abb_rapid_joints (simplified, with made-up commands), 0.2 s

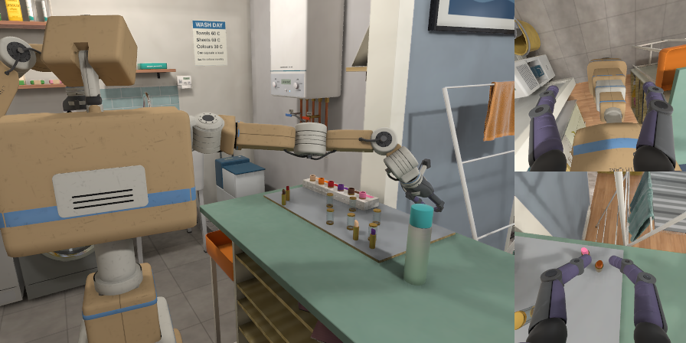R joints -62 74 -134 28 52 -53 -30, -190 -907 87, 17 -69 -71, -97 -24 0, 26, tips 0 -22 146, 0 21 146. L joints 144 -12 -128 64 -74 67 -113, 404 70 284, 0 0 -100, 0 -100 0, 126, tips 0 75 146, 0 -74 147. Torso joints 479. Base. Camera -961 -63 501, 90 -34 -27, -36 -93 -2
T_ROB_R: MoveAbsJ [-62.4,73.7,-134.5,28.4,52.1,-52.8,-30.4], v10, fine, tool0;
T_ROB_R: g_MoveTo 26.0;
T_ROB_R: Set_thumb [0.0,-21.7,146.1];
T_ROB_R: Set_index [0.0,20.9,146.2];
T_ROB_L: MoveAbsJ [143.9,-12.0,-128.3,63.6,-73.7,66.9,-113.3], v10, fine, tool0;
T_ROB_L: g_MoveTo 126.1;
T_ROB_L: Set_thumb [0.0,74.6,146.0];
T_ROB_L: Set_index [0.0,-74.1,146.5];
Set_torso [479.3];
Set_base [0.0,0.0,0.0];

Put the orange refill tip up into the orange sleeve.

T_ROB_R: MoveAbsJ [-60.9,73.2,-134.0,27.8,51.1,-51.4,-31.1], v50, fine, tool0;
T_ROB_R: g_MoveTo 26.3;
T_ROB_R: Set_thumb [0.0,-21.9,146.2];
T_ROB_R: Set_index [0.0,21.2,146.3];
Set_base [0.1,0.0,0.0];
